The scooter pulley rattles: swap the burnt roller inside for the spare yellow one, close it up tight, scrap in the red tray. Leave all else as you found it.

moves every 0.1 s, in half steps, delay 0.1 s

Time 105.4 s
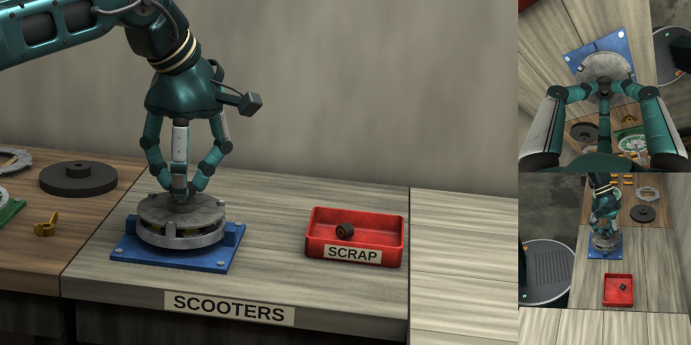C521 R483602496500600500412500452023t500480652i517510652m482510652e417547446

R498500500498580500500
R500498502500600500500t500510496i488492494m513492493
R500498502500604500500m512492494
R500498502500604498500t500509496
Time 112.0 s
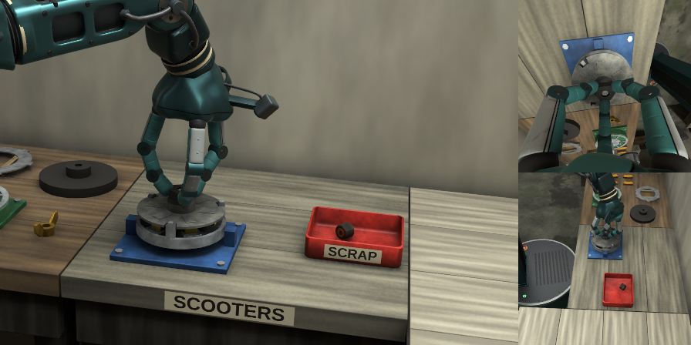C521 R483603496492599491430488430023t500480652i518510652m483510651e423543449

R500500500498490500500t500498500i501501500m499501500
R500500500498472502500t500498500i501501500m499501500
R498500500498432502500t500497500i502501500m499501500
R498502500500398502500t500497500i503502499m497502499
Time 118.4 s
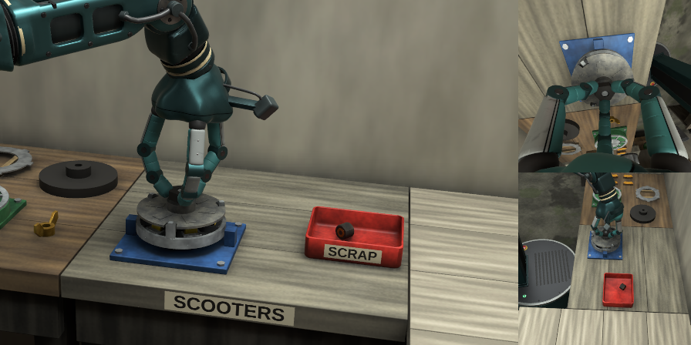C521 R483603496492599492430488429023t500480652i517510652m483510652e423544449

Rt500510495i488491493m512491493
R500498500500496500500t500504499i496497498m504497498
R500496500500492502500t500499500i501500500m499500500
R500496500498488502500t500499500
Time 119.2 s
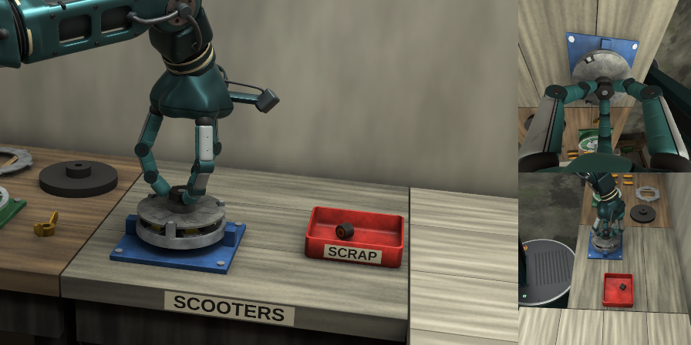C521 R483603496494599488455487412029t500477652i520512652m480512652e424543449

R498502500500382500500
R498500500498380500500
R500498500498380500500t500499500i501501500
R500500500500382500500m499501500
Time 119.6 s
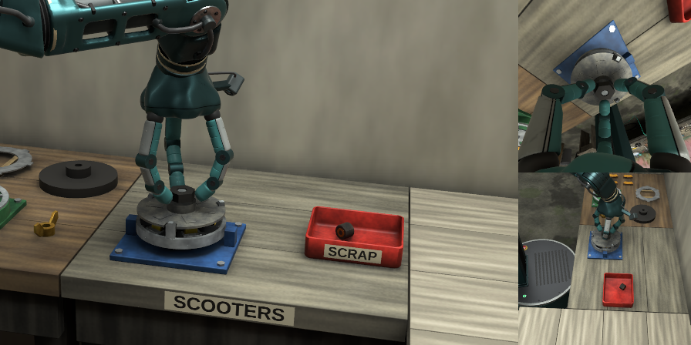C521 R483603496506599487538485409035t500474652i522513652m478513652e430538451

R500500498500382502500t500499500
R500500498500382502500t500499500
R500498500500382500500
R498498500500382500500
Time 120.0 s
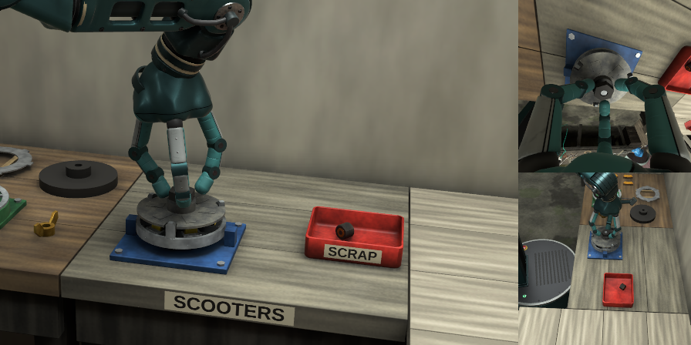C521 R483603496513599496594486470037t500473652i523513652m477514653e438530456

R498500500500382500500
R500500500500382500500
R500500498500382500500
R500498500500382500500
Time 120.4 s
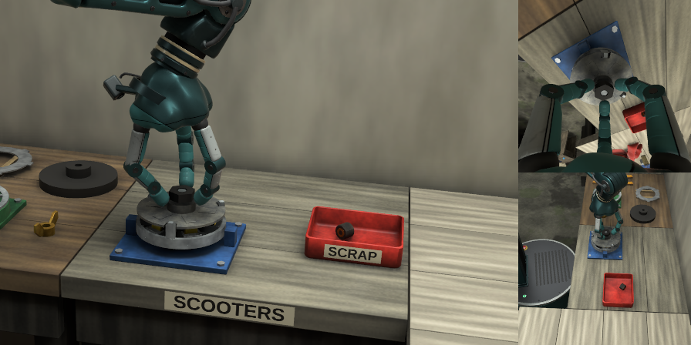C521 R483603496512599508584485552037t500473652i523513652m477514653e441523462

R500500500498382500500
R500500500498382500500
R500500500500382500500
R500500500500382500500
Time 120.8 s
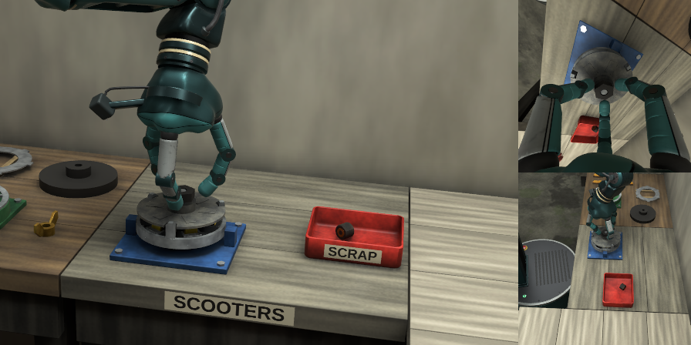C521 R483603496502599514515486598037t500473652i523513652m477514653e437526464

R500500500500382498500
R500500500500382498500
R500500500500382500500
R500500502500384500500
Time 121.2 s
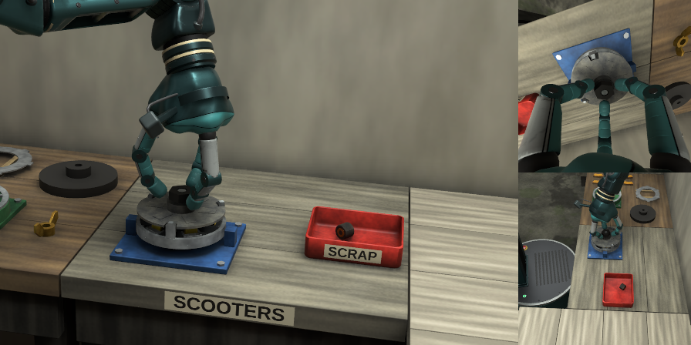C521 R483603496490599511435486574037t500473652i523513652m477514653e429535460

R500500500500390498500
R500500500500430498500
hold
hold
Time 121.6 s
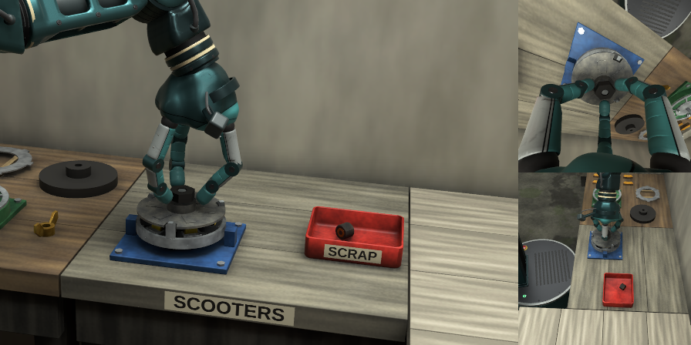C521 R483603496486599503403486521037t500473652i523513652m477514653e425540455

hold
R500500500500504500500t500502500i498499500m503499500
R500500498500508500500t500508500i493496500m507496500
R500498500500510500500t500507500i495497500m505497500
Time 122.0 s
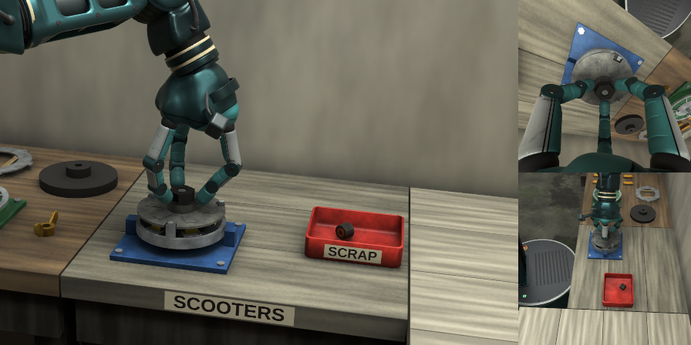C521 R483603496486599503404486523035t500474652i522513652m477513653e424540455

R500498500500516500500t500504499i494497498m506496498
R498500500500552500500t500508496i488493494m512493494
R498500498500594500500t500512494i483490491m516491491
R498500498500614500500t500510496i487493494m512493494
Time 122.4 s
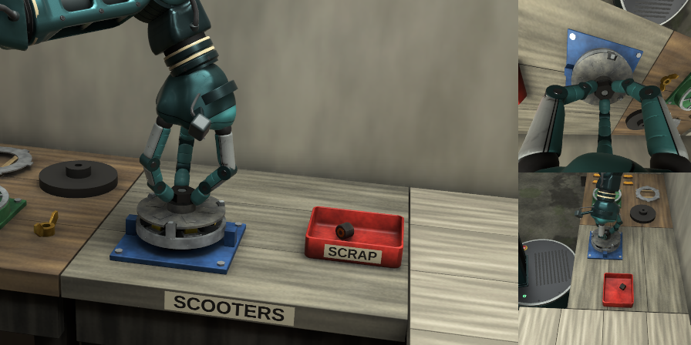C521 R483603496488599507414486549024t500479652i518510652m482510652e425539456

R498500500500618500500t500510496i486492493m514492493
R498498500500618500500t500512495i484491492m515491492
R498498500500618502500t500513494i483490491m517490491
R498498502500618502500
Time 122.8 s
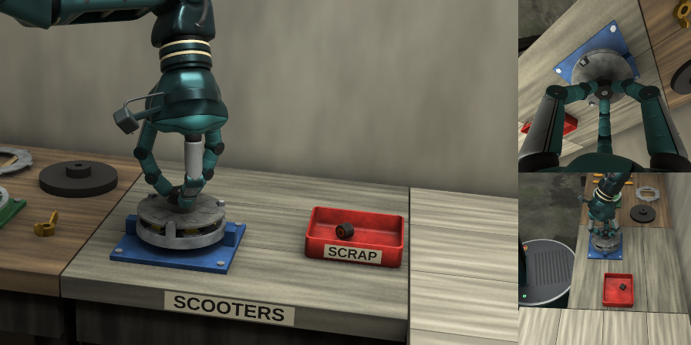C521 R483603496498599514481486597023t500480651i517510652m483510652e431532462

R498498502500618500500
R498498502500616500500
R498498502500618500500
R500498502500618500500
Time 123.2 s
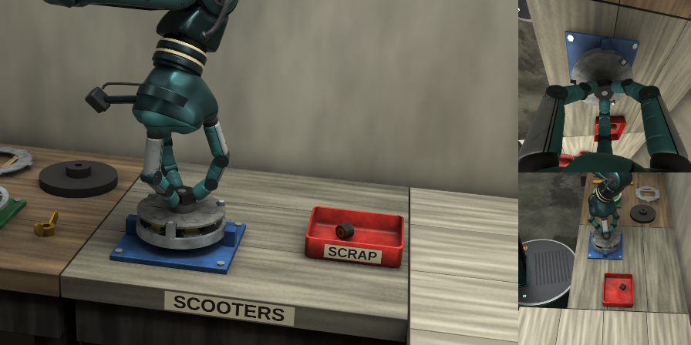C521 R483603496509599511561486578023t500480651i517510652m483510652e439524464

R500498502502618500500
R500498502502618500500
R500498504502618500500
R500498504502618500500
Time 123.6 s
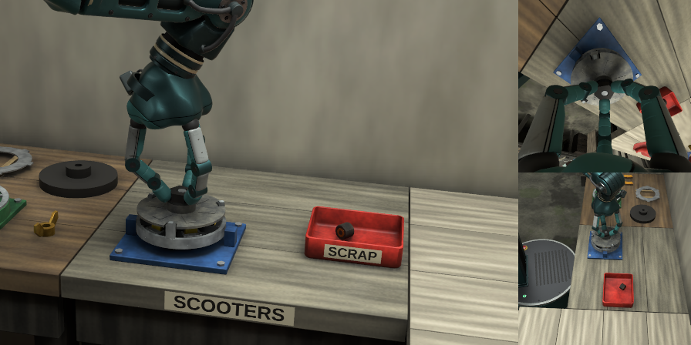C521 R483603496514599500599486503023t500480651i517510652m483510652e440525461

R502498502502618500500
R502498502500618500500
R502498502500618500500
R502498502500618500500
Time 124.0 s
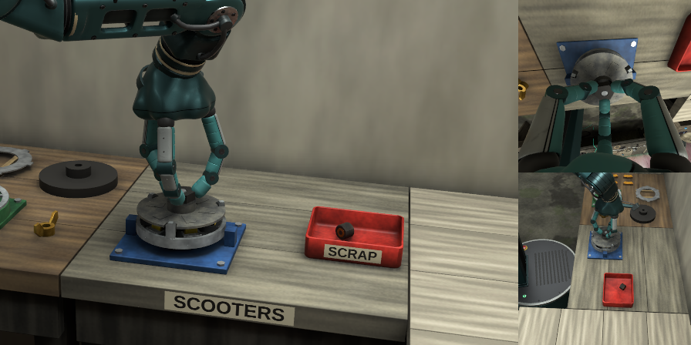C521 R483603496509599489567486427023t500480651i517510652m483510652e436533454

R502498502502618498500
R502498500500616498500
R502498500500616498500
R502500500500618500500t500513494i483489490m517489490
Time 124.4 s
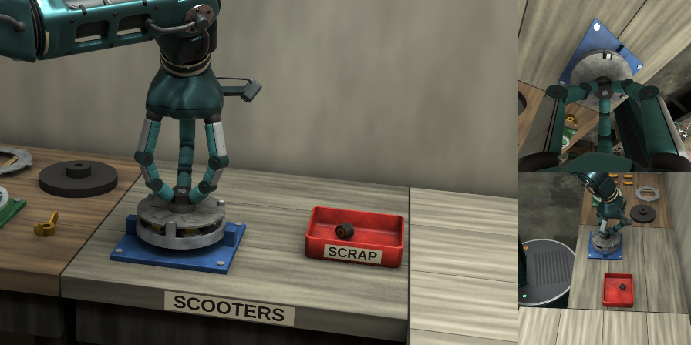C521 R483603496498599486488485402023t500480651i517510652m483510652e428540450

R502498500500610500500i483489490m517489490
R502498500500570498500i483489490m516489490
R500498502500526498500i483489490m516489490
Ri483489490m517489490
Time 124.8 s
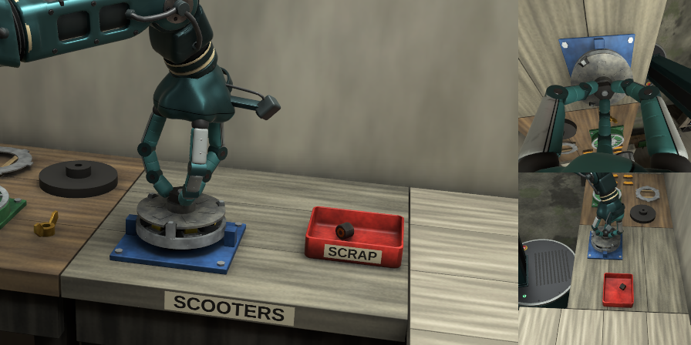C521 R483603496490599490432486428023t500480651i517510652m483510652e424542450

Ri483489490m516489490
Rt500510496i487491493m513492493
R500498500500496500500t500503499i496497498m504497498
R500498500500492500500t500499500i501500500m499500500
R500498500500490502500t500499500
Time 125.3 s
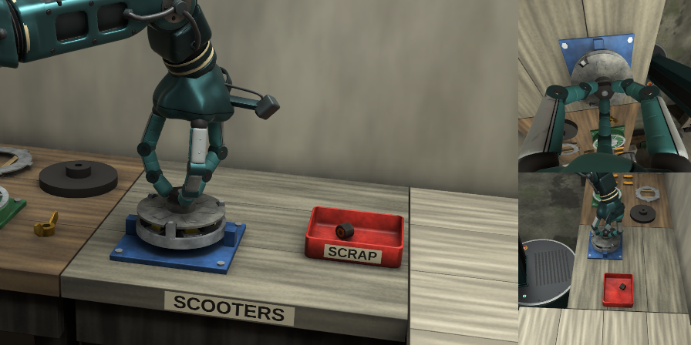C521 R483603496491599490433486427025t500479652i518510652m482510652e424543450

R500498500500482502500t500498500i501501500m499501500
R498500500500444502500t500497500i502501500m499501500
R496500500498406500500i503502500m498501500
R496500500500386500500
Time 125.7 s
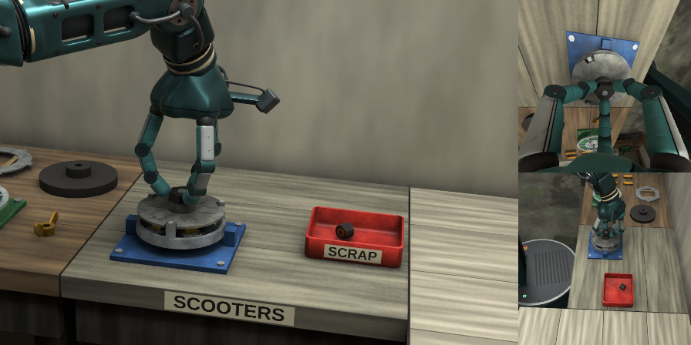C521 R483603496494599487456486411030t500477652i520512652m480512652e425542450

R498500500500382500500
R498500500500380502500
R500500500500380502500t500499500m499501500
R500500498502382500500t500498500i501501500
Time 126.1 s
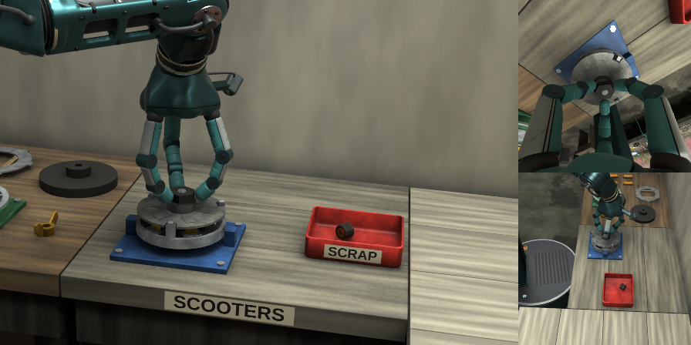C521 R483603496506599486539485409033t500476652i522513652m478512652e431538451

R500500498502382500500t500498501m498501500
R500500498500382500500
R500498500498382500500
R500498500498382500500t500499500
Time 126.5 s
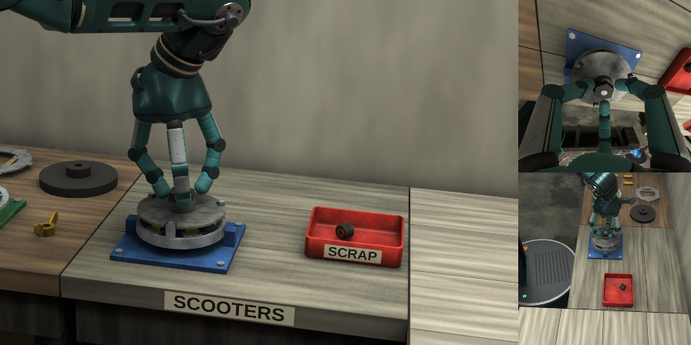C521 R483603496514599496595485471036t500473653i523513652m477513652e438530456

R498498500500382502500
R498500500500382502500
R500500500500382500500
R500498500500382500500
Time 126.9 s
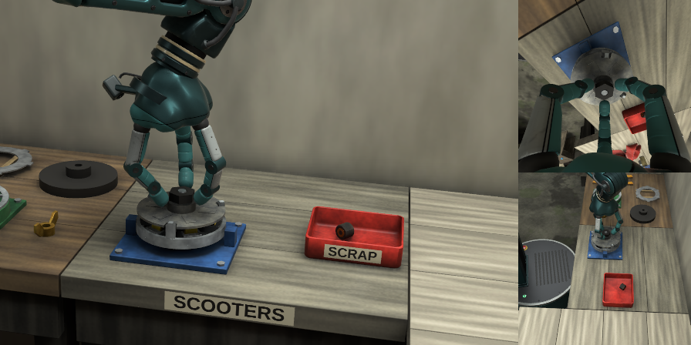C521 R483603496512599508583486554037t500473652i523513652m477514652e441523462

R500500498500382500500
R500500500500382498500
R502500500500382498500
R500500500498382500500
